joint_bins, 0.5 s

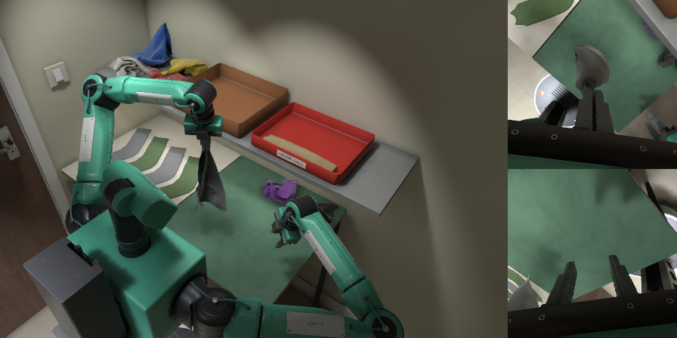R joints 86 60 -70 127 -75 84 -75, 446 -189 956, 3 36 -93, -59 -75 -31, 44. L joints 138 29 -91 103 -53 105 -70, 430 95 1209, 14 10 -98, 56 -83 0, 2. Torso joints 504. Base. Camera -263 -590 1960, 61 44 -66, 60 -80 3

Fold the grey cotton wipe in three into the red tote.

114 136 134 121 149 97 161 94 137 128 114 125 134 128 170 0 128 128 128 128
